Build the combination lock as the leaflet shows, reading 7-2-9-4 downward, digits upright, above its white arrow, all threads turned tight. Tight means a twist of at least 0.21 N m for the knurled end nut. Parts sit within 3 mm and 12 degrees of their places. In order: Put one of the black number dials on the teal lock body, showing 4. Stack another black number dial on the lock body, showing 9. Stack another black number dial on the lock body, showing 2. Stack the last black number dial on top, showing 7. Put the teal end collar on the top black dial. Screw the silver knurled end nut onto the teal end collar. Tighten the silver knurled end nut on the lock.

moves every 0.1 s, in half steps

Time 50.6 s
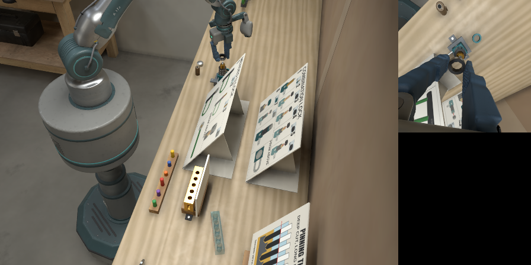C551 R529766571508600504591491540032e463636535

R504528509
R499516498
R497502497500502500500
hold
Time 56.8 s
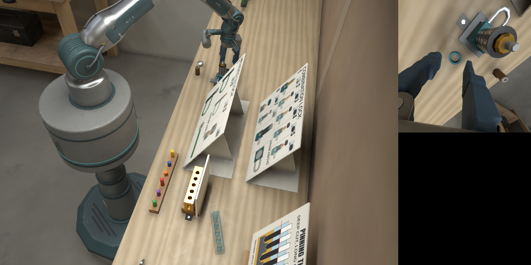C551 R527792587489599498403488478047e475661550

R498526500500468498500
R499514498500480498500
R499504498500490500500
hold
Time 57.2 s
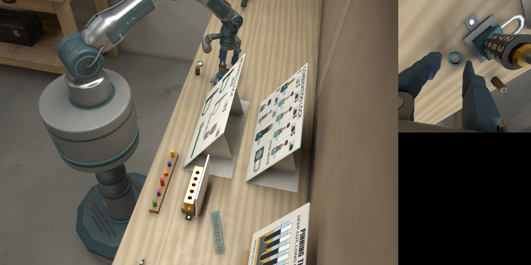C551 R527795587489599496407489464047e476665551

R498498500
hold
hold
R499506498500502498500
R499518498
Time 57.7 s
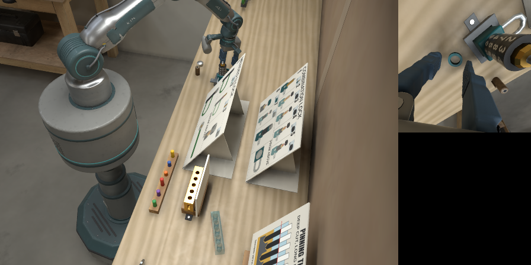C551 R527796587490599497407489465047e476665551

R499526498
R500528500
R502524500
R502516500
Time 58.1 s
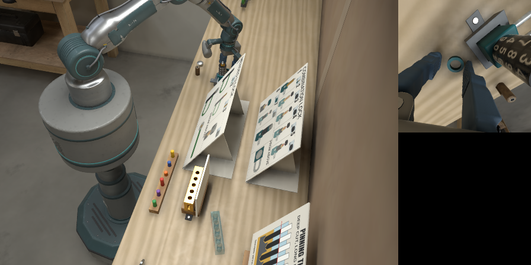C551 R527802587490599496407489465047e477669552

R500506500
R498500500
R498500500500500500474
hold
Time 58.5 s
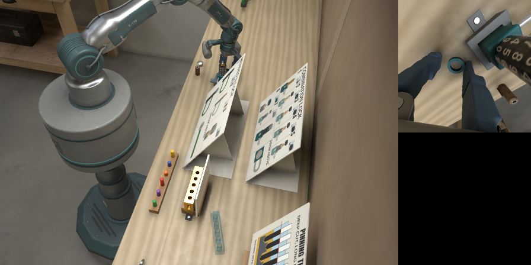C551 R528803587490599497407490465046e477670552

hold
hold
hold
hold
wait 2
